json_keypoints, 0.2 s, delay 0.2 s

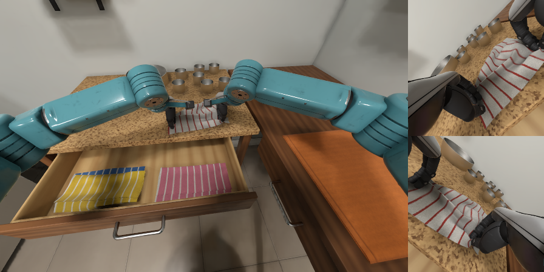R 666 -63 795, 1 0 -100, 99 13 1, 0, tips 9 44 122, 18 53 124, 4 57 125. L 640 116 795, 0 0 -100, -99 -13 0, 12, tips 15 -34 123, 21 -60 125, 4 -61 125. Base. Head 0 47. Camera 253 0 1140, 68 0 -73, 0 -100 0
{"right": {"points": [665.2, -63.4, 915.0, 656.1, -64.4, 795.0, 676.0, -61.8, 795.1], "thumb": [9.1, 44.4, 121.8], "index": [17.9, 52.8, 123.9], "middle": [4.3, 57.2, 124.9]}, "left": {"points": [639.8, 115.6, 914.5, 624.1, 113.6, 794.5, 655.5, 117.6, 794.5], "thumb": [15.3, -33.7, 123.5], "index": [20.9, -59.9, 124.6], "middle": [4.0, -60.9, 124.7]}, "base": [0.0, 0.0, 0.000], "head": [0.000, 0.819]}

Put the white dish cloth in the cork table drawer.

{"right": {"points": [666.1, -64.1, 913.1, 656.7, -65.3, 793.0, 676.5, -62.7, 793.1], "thumb": [18.9, 69.6, 108.4], "index": [19.8, 36.7, 116.4], "middle": [4.8, 46.3, 120.0]}, "left": {"points": [640.0, 115.3, 914.0, 615.3, 112.1, 794.0, 664.7, 118.4, 794.0], "thumb": [15.2, -24.8, 124.9], "index": [21.2, -71.9, 126.6], "middle": [3.9, -69.4, 127.0]}, "base": [0.0, 0.1, 0.000], "head": [0.000, 0.822]}
